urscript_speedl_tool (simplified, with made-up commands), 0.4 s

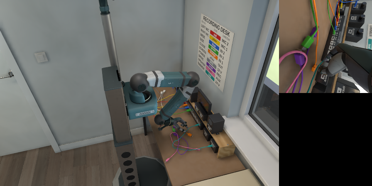R 237 1170 1068, 69 61 -38, 48 0 88, 16, tips 15 26 125, 15 69 125, 7 44 74. Base. Camera 1219, -5 60 80, 100 9 0

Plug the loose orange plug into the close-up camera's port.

speedl(in_tool([0.059, 0.006, 0.008, -0.08, 0.00, -0.06]), a=5)
rq_move(214)
set_thumb([0.000, 0.000, 0.000])
set_index([0.000, 0.000, 0.000])
set_middle([0.000, 0.000, 0.000])
set_base([0.000, 0.000, 0.000])
